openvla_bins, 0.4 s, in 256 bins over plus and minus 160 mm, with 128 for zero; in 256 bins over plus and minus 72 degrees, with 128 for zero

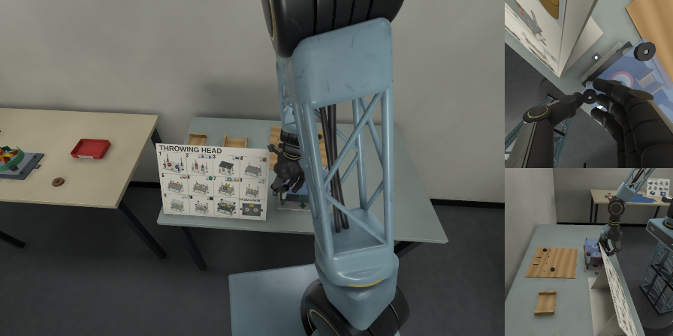R 127 67 890, 0 62 78, 77 -50 40, 20, tips 0 -20 174, 30 15 176, 0 23 178, -30 15 176. Base. Camera 1714, 0 -62 -79

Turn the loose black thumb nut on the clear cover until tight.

127 128 128 128 172 184 9 128 128 128 128 127 128 128 127 128 128 128 128 128 128 128
